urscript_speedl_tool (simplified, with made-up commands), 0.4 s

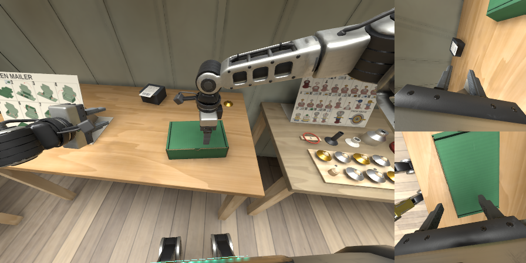R 29 354 321, -1 100 9, -4 -9 100, 82. L -316 292 329, 12 44 89, -4 90 -44, 37. Base. Head -3 48. Camera 507, 0 74 67, 100 0 0

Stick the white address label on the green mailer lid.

right: speedl(in_tool([0.000, 0.000, 0.000, 0.00, 0.00, 0.00]), a=5)
right: rq_move(64)
left: speedl(in_tool([-0.001, 0.000, -0.005, 0.01, 0.02, 0.03]), a=5)
left: rq_move(170)
set_base([0.000, 0.000, 0.000])
set_head([0.00, 0.00])
